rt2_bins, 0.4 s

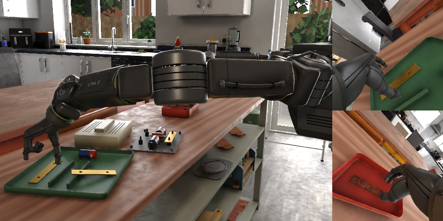R 696 -199 59, 1 0 -100, 98 20 1, 33, tips 13 16 105, 20 62 105, 5 62 105, -8 34 56, -18 33 50. L 573 557 39, 4 6 -100, -85 -53 -6, 49, tips 13 3 104, 13 -80 105, 5 -36 63, -9 -34 56, -18 -32 50. Camera -144 932 346, 62 -75 -23, -76 -64 1

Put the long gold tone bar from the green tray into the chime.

0 128 128 128 128 128 128 150 128 128 128 128 128 128 128 128 128 128 128 128 128 128 128 124 125 126 125 138 128 177 128 116 119 128 138 121 128 128 128 128 128 128 128 128 128
